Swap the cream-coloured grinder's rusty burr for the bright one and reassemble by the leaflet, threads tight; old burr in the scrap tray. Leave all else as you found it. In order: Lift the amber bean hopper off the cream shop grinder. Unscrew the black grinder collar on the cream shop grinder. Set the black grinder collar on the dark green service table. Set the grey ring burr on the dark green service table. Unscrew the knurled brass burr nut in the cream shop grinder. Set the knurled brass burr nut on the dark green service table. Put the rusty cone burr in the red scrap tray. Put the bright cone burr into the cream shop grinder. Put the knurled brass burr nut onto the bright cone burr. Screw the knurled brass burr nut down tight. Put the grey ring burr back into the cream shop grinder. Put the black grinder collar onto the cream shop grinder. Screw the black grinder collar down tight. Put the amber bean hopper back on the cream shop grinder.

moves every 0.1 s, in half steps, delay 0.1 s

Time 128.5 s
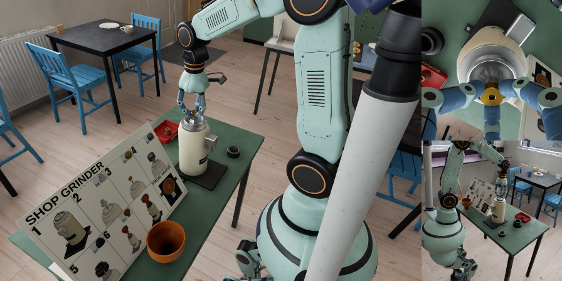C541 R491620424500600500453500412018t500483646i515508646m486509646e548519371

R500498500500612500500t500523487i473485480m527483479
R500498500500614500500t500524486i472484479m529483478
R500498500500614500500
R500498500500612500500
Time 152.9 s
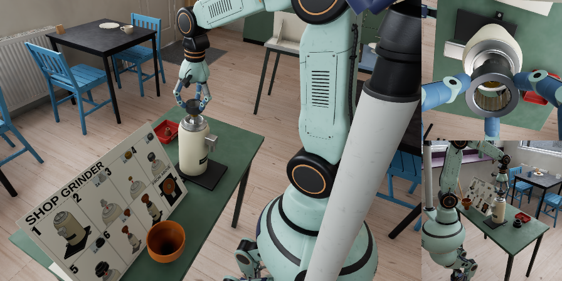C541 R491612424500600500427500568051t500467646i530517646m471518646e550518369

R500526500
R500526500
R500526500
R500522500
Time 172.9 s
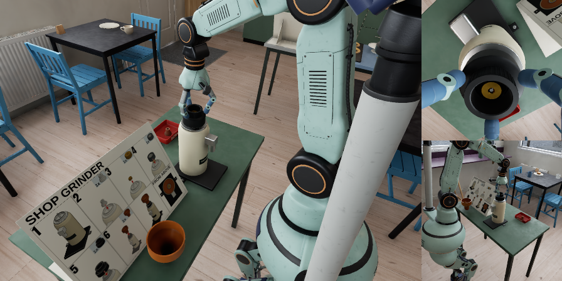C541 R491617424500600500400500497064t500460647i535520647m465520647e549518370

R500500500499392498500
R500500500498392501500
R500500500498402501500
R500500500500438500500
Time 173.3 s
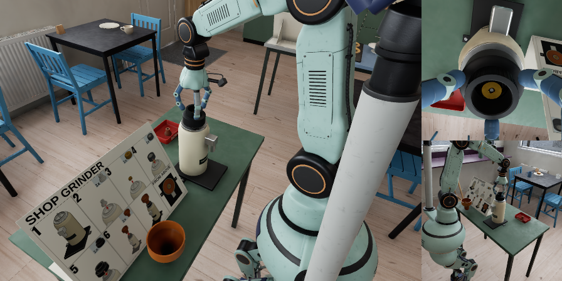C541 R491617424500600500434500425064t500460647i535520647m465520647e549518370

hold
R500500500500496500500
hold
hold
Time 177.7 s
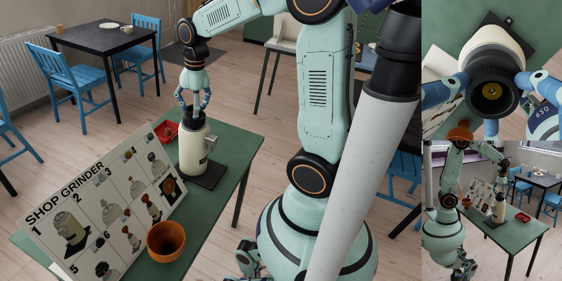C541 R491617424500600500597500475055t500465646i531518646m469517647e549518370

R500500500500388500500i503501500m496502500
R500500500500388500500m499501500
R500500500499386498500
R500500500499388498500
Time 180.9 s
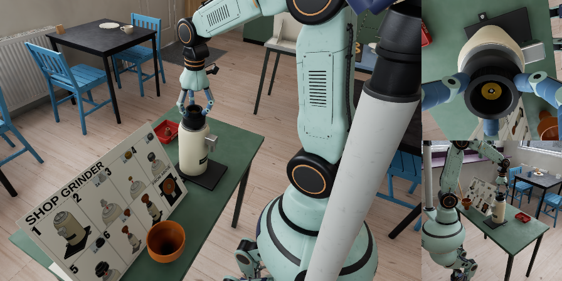C541 R491617424500600500526500403052t500466646i529518646m471516646e548518371

R500502500500510500500t500533484i461476474m540478474
R500500500500534500500t500539478i454472464m546475464
R501500502500560500500t500538479
R501500502502586499500m544475465
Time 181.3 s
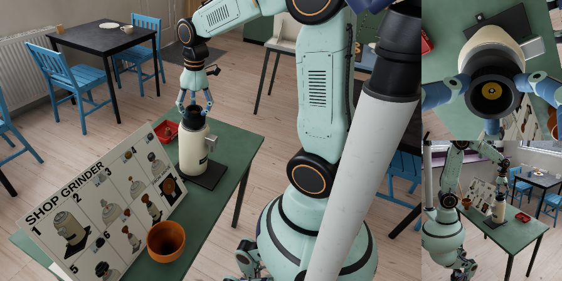C541 R491618424500600500509500400048t500468645i528517645m474516645e548518371

R500498500502606499500
R502498499501614502500
R502500499501616502500
R502500499502614499500
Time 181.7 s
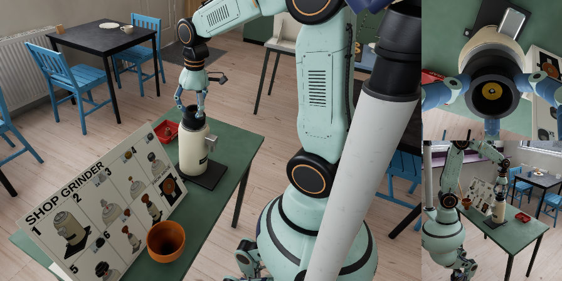C541 R491618424500600500435500424048t500468645i528517645m474516645e548518371

R500498500502616499500
R500498500502616499500
R502498499500614500500
R499498498500614500500
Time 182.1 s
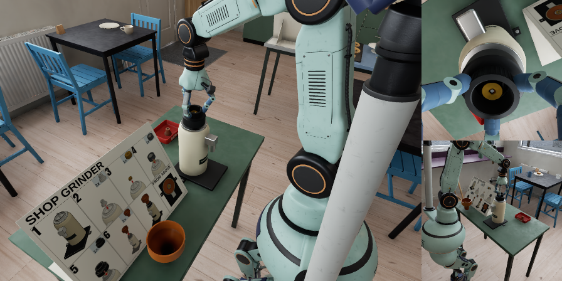C541 R491618424500600500400500501048t500468645i528517645m474516645e548518371

R499498498502614499500
R499498498502616499500
R499498498502614499500
R499498498502614499500
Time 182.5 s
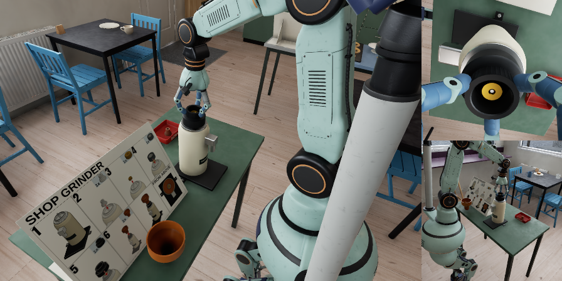C541 R491618424500600499436500577048t500468645i528517645m473516645e548518371

R497498500502616499500
R497498500502616499500
R497498500500616500500
R497498500500614500500
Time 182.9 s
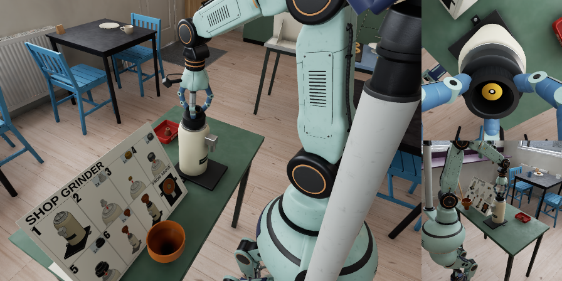C541 R491618424500600500517500598048t500468645i528517645m473516645e548518371

R498498501502612499500
R498498501502604499500
R498498501500590500500
R497498502500572500500
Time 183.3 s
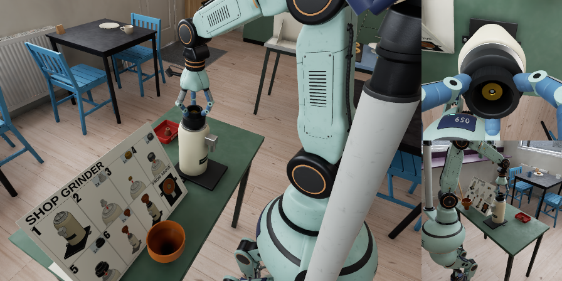C541 R491618424500600500583500556048t500468645i529516645m474517645e549518371

R497498502500560500500
R496498505500550500500i452477465m540472467
R498498504500542500500t500537480i449479463m538469467
R500498503500524500500i449483464m537465466
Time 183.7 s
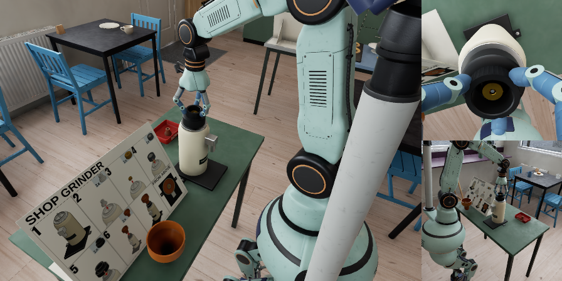C541 R491618424499600500598501518048t500469645i532509645m479523645e549518371

R500498503i448485464m535463466
Ri447487464m534461466
hold
Rt500529487i454487472m531467473
Rt500510497i484495495m512489495
R500496503t500499500i501500500m499501500
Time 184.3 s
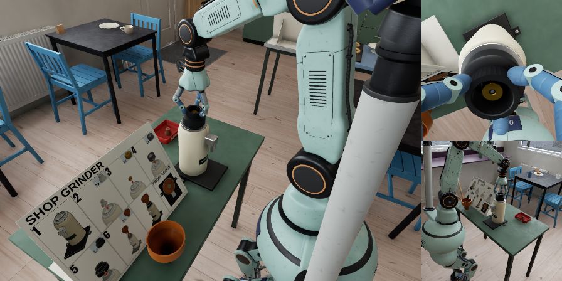C541 R491618424499600500599501512048t500468645i532508645m480524645e549518370

R500492503t500497500i502502500m497501500
R500488503t500496500i503503500m496502500
R499470496502490499500t500482501i514512501m482506501
R498454487502476499500t500470501i521520501m467511500
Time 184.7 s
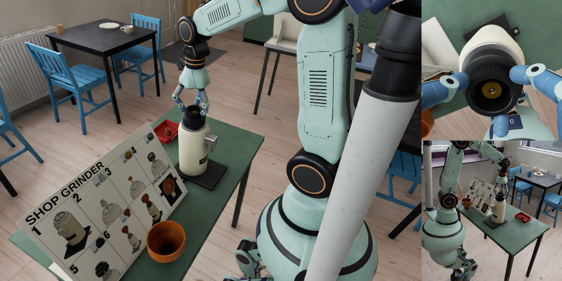C541 R491616424499600500599501512057t500464645i535510645m476527645e549518370

R494460455499452498500t500464501i528524501m462511501
R489476421497430500500t500476500i521518500
R485490396498420501500i512510499m487503499
R483496383500420500500m496500499
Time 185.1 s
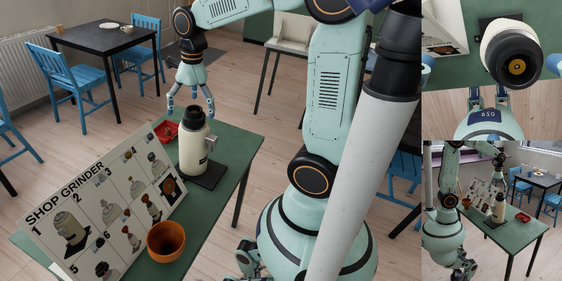C541 R489608412500600500586500551131t500426647i564535647m437538647e554516365

R481500377499420498500
R483502376497420500500i500501500
R483502376497418500500
R483500376497420500500
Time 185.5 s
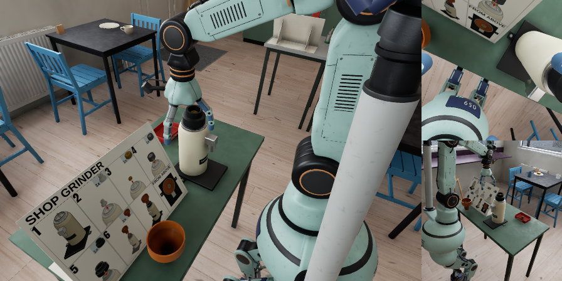C541 R485608385500600501542499591135t500425647i565538647m435538646e562515360

R483502376497420500500
R481506377496420501500
R481520380494420499500
R482536382496418498500
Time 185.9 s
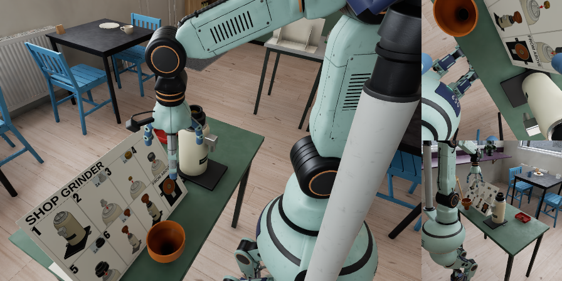C541 R482609358500600501482499598135t500425647i565538647m435538646e563515361

R484562395497418500500
R488584414497420500500
R492604436497420500500
R495616459497420500500
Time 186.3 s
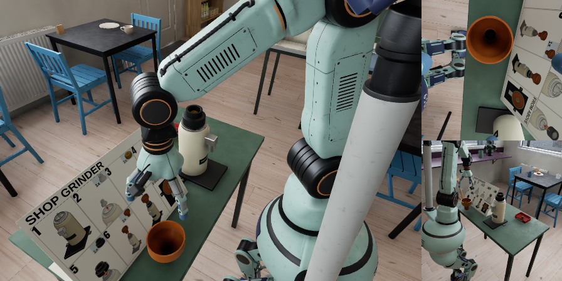C541 R479624337500600501429499570135t500425647i565538647m435538646e552516359

R497622480497430500500
R500620493497446500500
R500604497497470500500
R502576499498490501500
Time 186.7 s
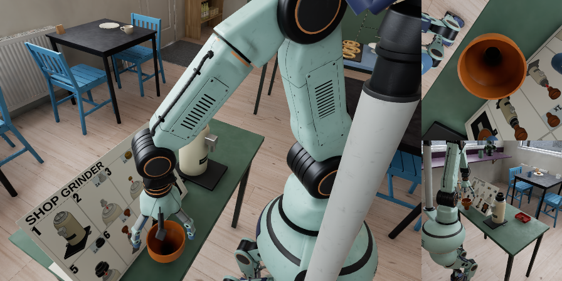C541 R478649333501600501405501531135t500425647i565538647m435538646e534522354

R503542500
hold
hold
R500500500
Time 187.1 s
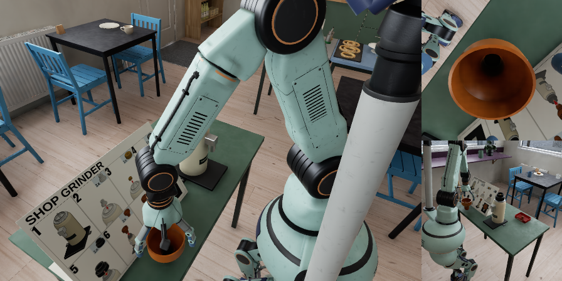C541 R478657333500600500404500529135t500425647i565538647m435538646e527525352

R500504500t500506500i495497500m506496500
R500522500t500512500i490494500m511493500
R498538501t500511500i490494500m511493500
R498536501498500501500t500507500i490494500m511494500
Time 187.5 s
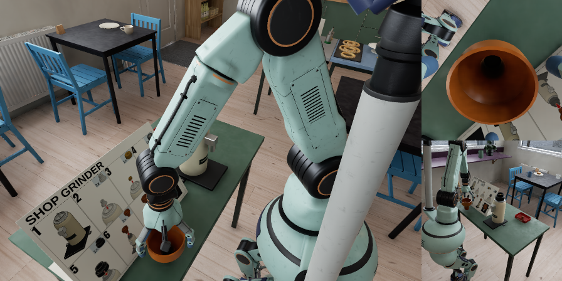C541 R478660333500600500404500529117t500433647i558534647m443533646e525526352

R500524500t500504500i490494500m511494500
R502512499t500504500i491495500m505497500
Rt500506500i496498500m500500501
Rt500499500i495497500m507496500
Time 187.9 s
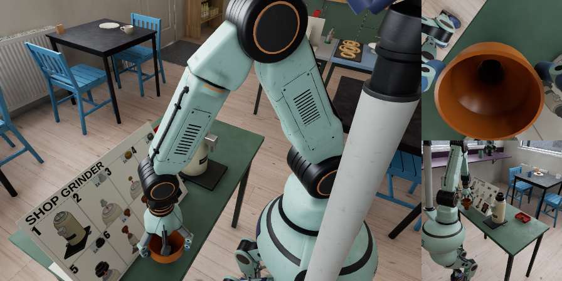C541 R478665333500600500404500529100t500439647i549529647m451528646e521529351

Rt500508501i484490499m520489498
Rt500518500i473483496m531482494
Rt500522499i470483494m531483493
R500498500t500522499i470485495m529483494
R500490500
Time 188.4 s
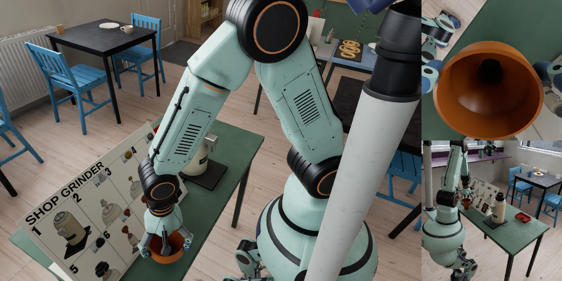C541 R478665333500600500404500529097t500439647i548527647m454527646e521529351

R500466500
R500438500
R500406500
R498384501
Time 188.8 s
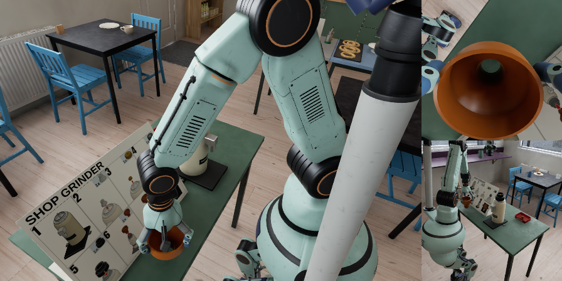C541 R478657333500600499404500529097t500439647i548527647m454527646e527525353

R498376501
R500376500
R500374503
R501378512502500499500
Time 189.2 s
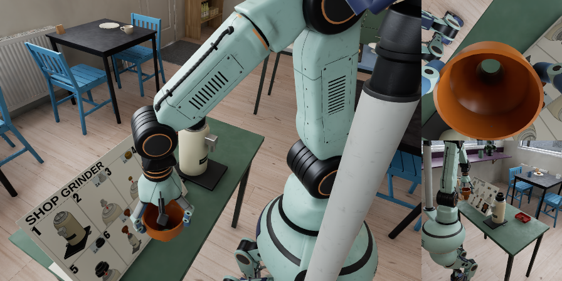C541 R478631333499600499404500529097t500439647i548527647m454527646e545518357

R502380526
R504386542
R508400564
R512416586
